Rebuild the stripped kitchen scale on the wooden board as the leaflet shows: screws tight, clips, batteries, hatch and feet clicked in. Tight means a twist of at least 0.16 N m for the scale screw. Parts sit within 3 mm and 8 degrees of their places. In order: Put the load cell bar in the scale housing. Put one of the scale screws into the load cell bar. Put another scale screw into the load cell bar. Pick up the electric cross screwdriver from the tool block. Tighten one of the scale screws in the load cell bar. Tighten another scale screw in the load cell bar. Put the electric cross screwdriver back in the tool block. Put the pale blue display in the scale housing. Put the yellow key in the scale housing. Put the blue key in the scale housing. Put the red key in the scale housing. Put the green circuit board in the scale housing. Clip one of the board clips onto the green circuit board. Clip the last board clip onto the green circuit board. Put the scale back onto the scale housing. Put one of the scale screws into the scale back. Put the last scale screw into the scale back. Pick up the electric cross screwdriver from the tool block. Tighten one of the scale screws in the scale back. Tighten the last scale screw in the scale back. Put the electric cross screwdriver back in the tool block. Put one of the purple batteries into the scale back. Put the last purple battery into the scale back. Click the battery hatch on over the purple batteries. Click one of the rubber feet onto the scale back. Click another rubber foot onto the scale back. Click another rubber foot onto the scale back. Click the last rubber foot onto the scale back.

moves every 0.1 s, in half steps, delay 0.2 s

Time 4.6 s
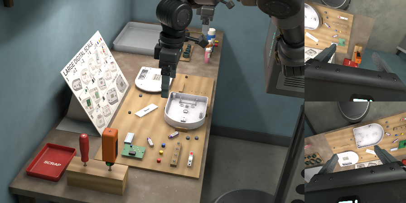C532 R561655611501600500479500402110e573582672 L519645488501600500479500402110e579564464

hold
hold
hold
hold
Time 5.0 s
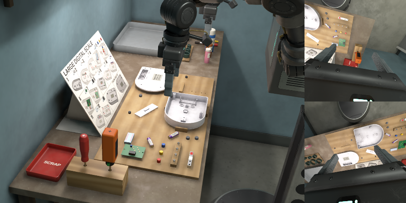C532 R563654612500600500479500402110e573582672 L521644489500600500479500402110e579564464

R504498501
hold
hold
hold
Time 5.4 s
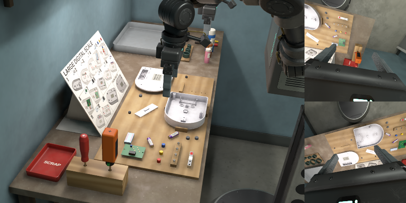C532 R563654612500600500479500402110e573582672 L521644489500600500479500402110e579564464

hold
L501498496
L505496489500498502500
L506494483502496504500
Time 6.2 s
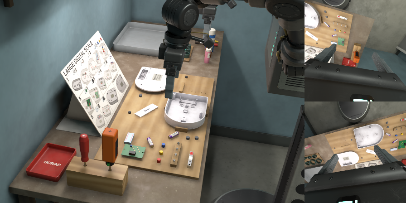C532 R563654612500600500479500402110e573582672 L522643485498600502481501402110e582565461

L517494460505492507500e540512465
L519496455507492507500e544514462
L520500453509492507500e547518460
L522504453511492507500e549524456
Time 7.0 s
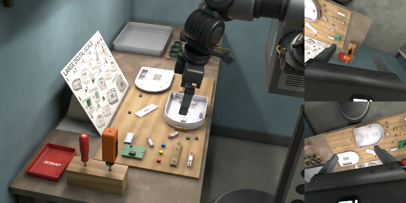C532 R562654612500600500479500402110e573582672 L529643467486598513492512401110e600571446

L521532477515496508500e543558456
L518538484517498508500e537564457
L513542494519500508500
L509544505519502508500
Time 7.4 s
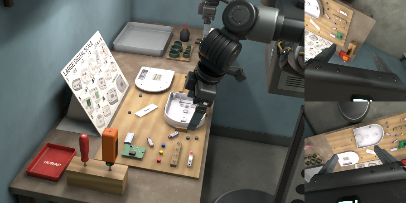C532 R563654612500600500479500402110e573582672 L534649461480595524494524403110e610582436

L504546516521506505500e512576466
L501548526521506505500e501580472
L496550537521506503500e493582475
L492550547518508502500e481578480
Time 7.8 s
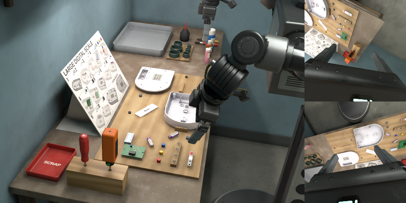C532 R563654612500600500479500402110e573582672 L535659462476589539491538408110e615597428

L489546556518510500500e470578486
L486542564516510500500e465574490
L483538573516512498500e453568496
L481532577512514499500e442560503
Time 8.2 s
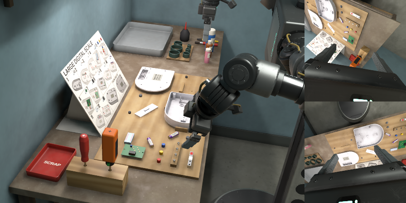C532 R563654612500600500479500402110e573582672 L534669473478582552485550415110e612614423

L482526581510516497500e434550506
L484516581506516497500
L486512580502518500500
Re500500502 L487508576498520500500e430514523
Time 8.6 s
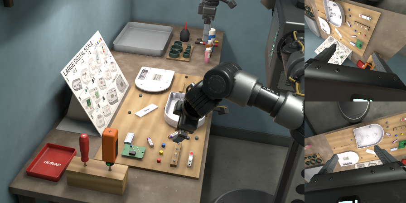C532 R562654612500600500479500402110e574582672 L530675489485578561477557421110e600627424

L491506572494520501500e431502527
L492502565490520501500e431488529
L495502559486518500500e431480531
L496498547484516500500e439468532
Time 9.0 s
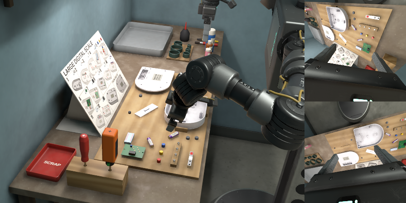C532 R562654612500600500479500402110e574581672 L527677504494579561466555424110e586630428

L498496536480514502500e447460531
L499494524478514505500e455456530
L498494516478512505500e460452533
L495492511478510505500e467450528
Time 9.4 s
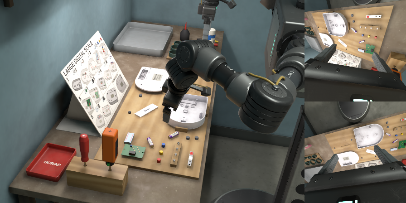C532 R562654612500600500479500402110e574582672 L527677514499586550457545422110e573624435

L494488503477508507500e473446529
L496486497477506507500e479446529
L495486491477504507500e485448526
L494484487479502507500e489448526
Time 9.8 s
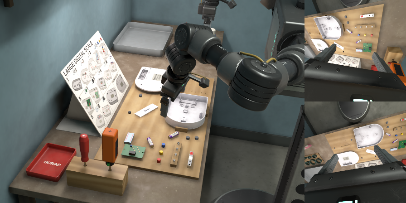C532 R562654612500600500479500402110e574582672 L526675515498593536449530419110e565614442

L494482485479502507500e493450523
L494482483481502506500e497454521
L494484483483500506500e500460518
L494486483485498506500e504462514
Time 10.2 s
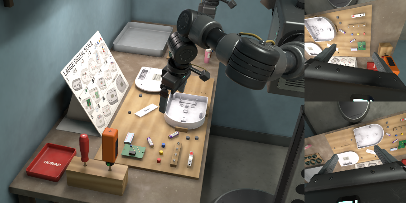C532 R562654612500600500479500402110e573581672 L524672512494598521447515417110e563603447

L496486482487498506500e504468514
L496488486491500505500e505474509
L499490488492500503500
L499492492494500503500
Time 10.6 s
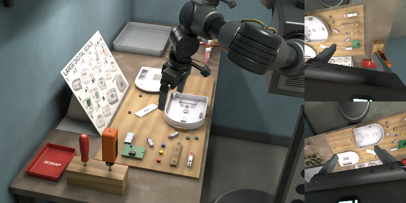C532 R562654612500600500479500402110e574582672 L523669509490599511447504415110e564595450

hold
hold
L500500500
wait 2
R499512524500508502500e513492521 L511524505498514498460
R496524549500516504500e529484541 L524552511498532496460
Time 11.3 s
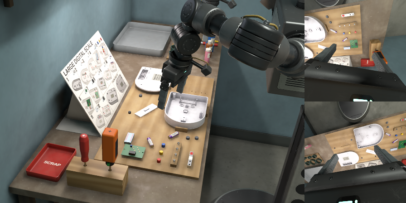C532 R562654612500600500479500402110e574582672 L523667507488599508447500415110e564593451

R493538573500524504500e541480555 L534578518495546495460
R493546590503528506500e546482561 L541592519496556497460
R492552596503532506500e540494564 L543602519496560497460
R492556596503532506500e530512565 L545606519496562497460
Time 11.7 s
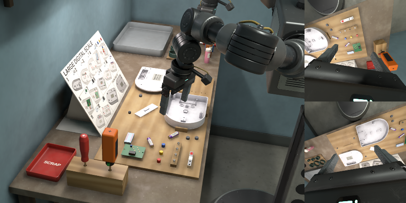C532 R562659620498600501469500405110e579579679 L527677509492599508431500427093e561596451

R491558594503532506500e525518559 L543604519494560497460e455558524
R492560596503532506500e523528558 L543606519494560497472
R492562598505532505500e517540558 L542608517494560499500
R494566597505532505500e516550561 L540604517494558499500e456582534
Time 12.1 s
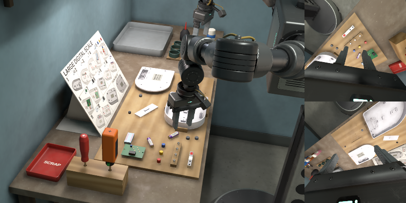C532 R560669638495600503450500413110e586580692 L535696512497600506409500459043e553607455

R494568596505532505500 L534590514494550501500e464580533
R493564588505528505500 L528574511496542500500e473564529
R496548567504522503500 L519550508498528500500
R499532542504514501500 L513532504498516500500
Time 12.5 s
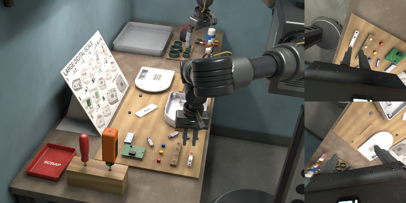C532 R558685661492599508429500430110e589590705 L544721516500600501400500505022e544622462

R498514520502508502500 L506518501500508502500
L502512500
L502506498500500500500
hold
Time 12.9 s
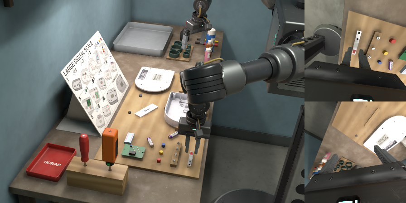C532 R558692671492599511421500438110e592597710 L547729518500600500402500520022e541629466

hold
hold
hold
L500500500
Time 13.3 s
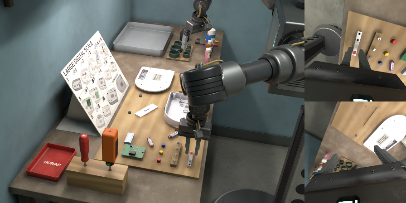C532 R558692671491599511421500439110e592597710 L547730517500600500402500520022e541630466

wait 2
L500512496
L497522490
L499526492
L500522496
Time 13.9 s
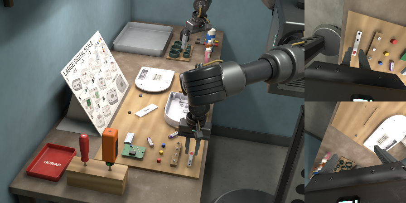C532 R558692671491599511421500439110e592597710 L547731517500600500402500520022e541630466

L500514500
hold
hold
L500500500500500500478
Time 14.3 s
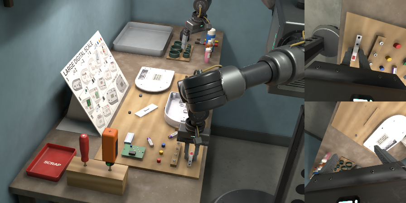C532 R558692671491599511421500439110e592597710 L547735516500600500402500520022e541634465

L500500500
hold
hold
hold
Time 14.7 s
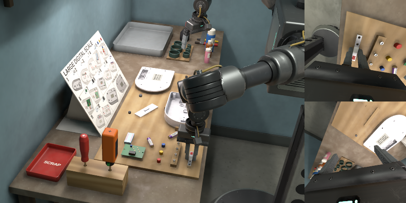C532 R558692671491599511421500439110e592597710 L547735516500600500402500520013e541634465

hold
L500474500
L500452504
R502500500 L500450530
L501460558e464466565
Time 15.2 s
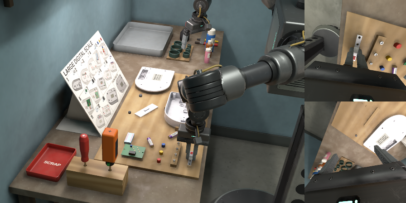C532 R558692671491599511421500439110e592597710 L547734516500600500402500520012e542633465

L499464589
L497464609
L498470617
L498476617
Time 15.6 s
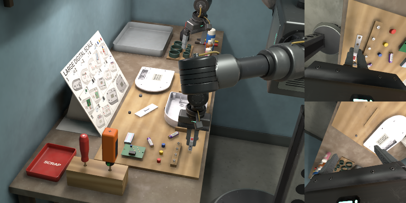C532 R558692671491599511421500439110e591597710 L547724527499600500402500520012e536625476

L498488617e475484622
L498498615
L498504615
L500508611
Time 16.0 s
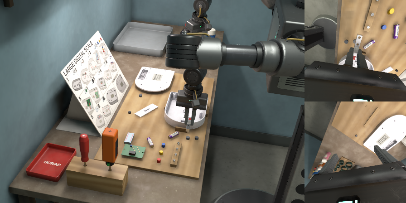C532 R558692671491599511421500439110e591597710 L546719552500600499402500520012e528621502

L500512597
L499516577
L498516553
L500516530
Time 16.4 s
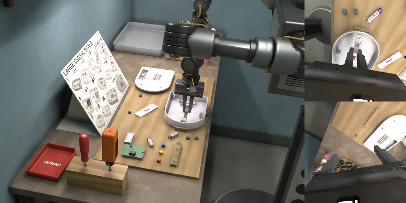C532 R558692671491599511421500439110e591597710 L546721572500600499402500520012e527623525

L499518512
L500520502e501508508
L500518500
L500512500
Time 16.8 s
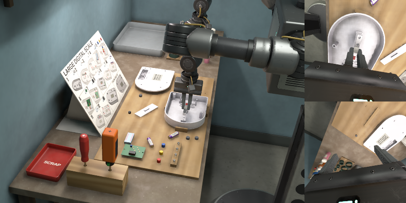C532 R558692671491599511421500439110e591597710 L546725583500600499402500520012e528627533

hold
L500502500
L500500500
hold
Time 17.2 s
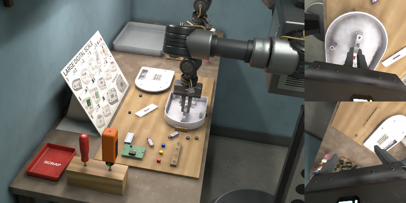C532 R558692671491599511421500439110e591597710 L546728583500600500402500520012e528628533

hold
L500504500
L500510500
L500516500
L500518500
hold
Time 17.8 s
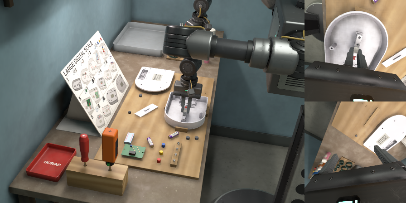C532 R558692671491599511421500439110e591597710 L546728583500600500402500520012e528629534

hold
L500502500
hold
hold
L500502500500500500514
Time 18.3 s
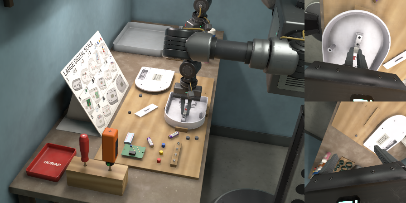C532 R558692671491599511421500439110e591597710 L546731583500600500402500520012e528631534

L500500500500500500507
hold
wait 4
L500474500
L500452496500500500504
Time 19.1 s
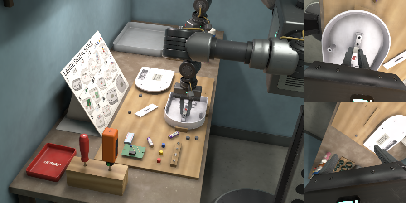C532 R558692671491599511421500439110e591597710 L546731583500600500402500520019e528631534

L497452474
L491466447
L484478419500500500497
L482488401e496480400
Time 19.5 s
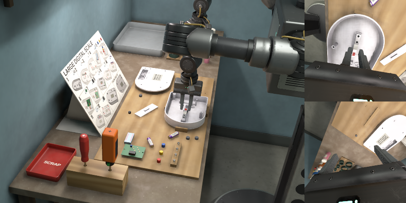C532 R558692672491599511421500439110e591597710 L546724581500600500402500520023e528626531

L481494394e500486389
L481500394e509496392
L481512396e513504394
L481522400
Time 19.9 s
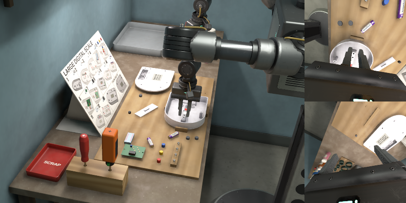C532 R558692671491599511421500439110e591597710 L542720562499600500402499520020e527622511

L485524415
L489526429
L492518455
L495512472
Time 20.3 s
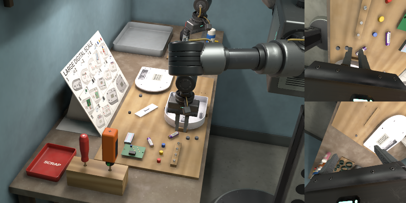C532 R558692671491599511421500439110e591597710 L538724541500600500402500520020e530624490

L497510488
L500508498
L500506500
hold
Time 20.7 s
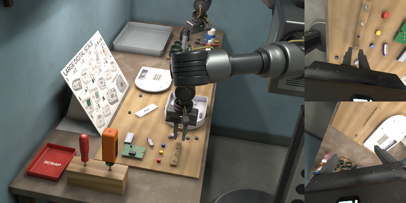C532 R558692671491599511421500439110e591597710 L537727534500600500402500520020e533627483

hold
hold
hold
hold
hold
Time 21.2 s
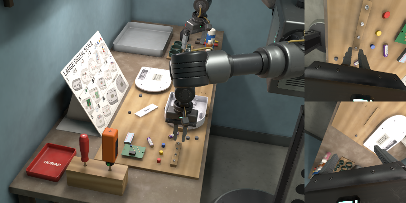C532 R558692671491599511421500439110e591597710 L537728534500600500402500520020e533627483

R500500500 L500514498
L498526498
L498520498
hold
L500500500
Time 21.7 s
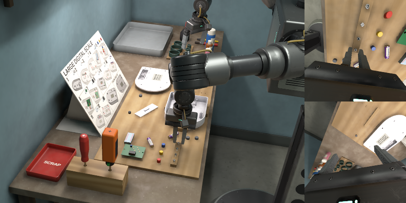C532 R558692671491599511421500439110e591597710 L536732534500600499402500520020e532629483

L502500500500500500480
hold
hold
hold
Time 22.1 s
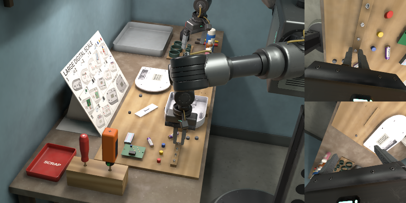C532 R558692671491599511421500439110e591597710 L537732534500600499402500520010e532630483

hold
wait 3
L500484500
L500468500
L500460500e503468494
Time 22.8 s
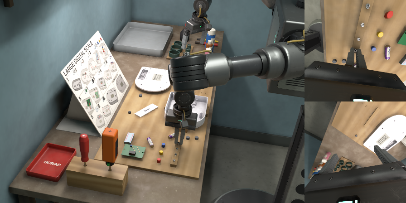C532 R558692671491599511421500439110e591597710 L537732534500600499402500520008e532630483

L500462504e500466504
L505466528500504500500e493470523
L511468557500508500500e483474557
L517468585500510500500e478478583
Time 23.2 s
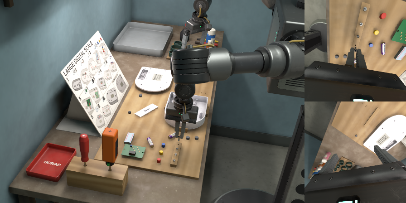C532 R558692671491599511421500439110e591597710 L536723535499600500402500520008e533624482

L519466604500512498500e479474607
L524480610500514498500
L521494606500514500500
L519508590500512500500
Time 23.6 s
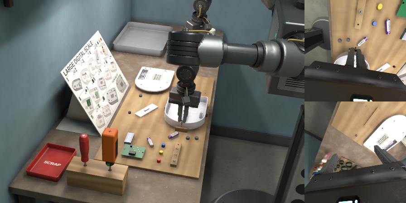C532 R558692671491599511421500439110e592597710 L540717553500600500404500528008e529619499

L515514575502508500500
L510516551502506500500
L506516532
L502518514
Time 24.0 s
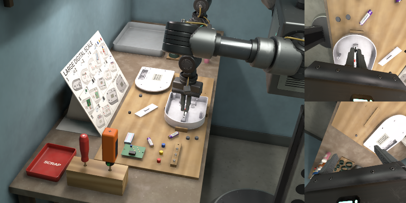C532 R558692671491599511421500439110e592597710 L544719571500600499406500535008e527620519

L502520502
L500514498
L500506498
hold
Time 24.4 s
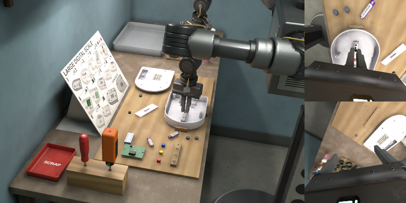C532 R558692671491599511421500439110e592597710 L545723574500600500407500536008e527624524

hold
hold
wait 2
L498500496
L497502492
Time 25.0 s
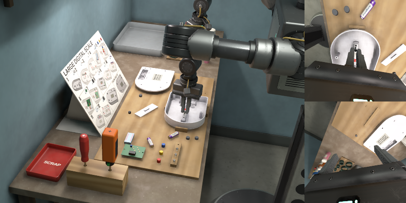C532 R558692671491599511421500439110e592597710 L544723574500600500407500536008e527625524

hold
L500504496
L500504500
L500506500
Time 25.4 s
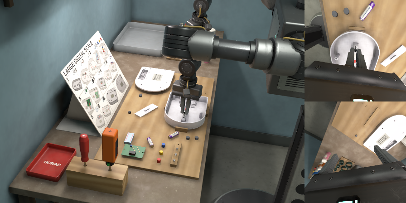C532 R558692671491599511421500439110e592597710 L544723573500600500407500536008e527625523

L502506500
L502506500e501500506
Le501494506
hold
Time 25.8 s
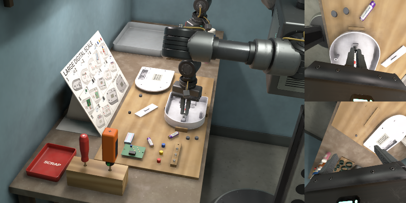C532 R558692671491599511421500439110e592597710 L544724573500600500407500536008e527626523

hold
hold
L500508500
L500514500
L500516500
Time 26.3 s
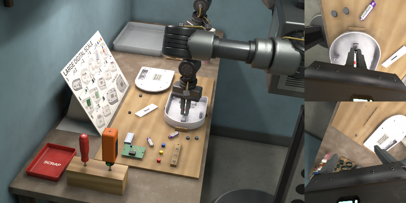C532 R558692671491599511421500439110e592597710 L544725573500600500407500536008e527625523

L500512500
L500508498
hold
hold
